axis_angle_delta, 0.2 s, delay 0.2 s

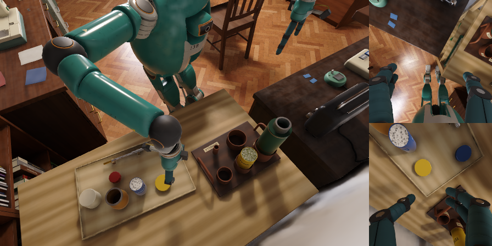R 423 -529 150, 1 1 -100, -42 91 0, 60, tips 0 -39 145, 12 38 147, -12 38 147. L 490 81 292, 0 -1 -100, 0 -100 1, 126, tips 0 75 145, 12 -74 147, -12 -74 147. Base. Camera 588 -661 742, -35 41 -84, 79 61 -3

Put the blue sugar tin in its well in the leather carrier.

right position: -6.7 -7.8 -1.8; rotation: -0.32 0.93 0.20 0.1; gripper: 6.0; thumb: 0.0 0.0 0.0; index: 0.0 0.0 0.0; middle: 0.0 -0.1 0.0
base: 0.0 0.0 0.0
